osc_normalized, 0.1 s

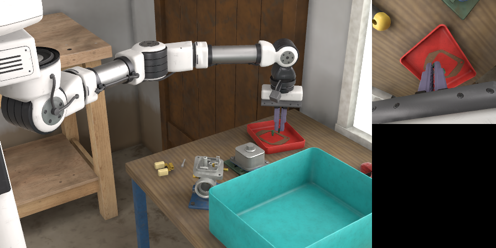R 911 -11 57, 0 1 -100, -76 65 1, 4. Base. Camera 25 -997 758, 44 76 -47, 86 -52 -3

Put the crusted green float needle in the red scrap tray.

[-0.004, -0.003, -0.063, 0.000, 0.000, 0.000, 1.00, 0.000, 0.000, 0.000]
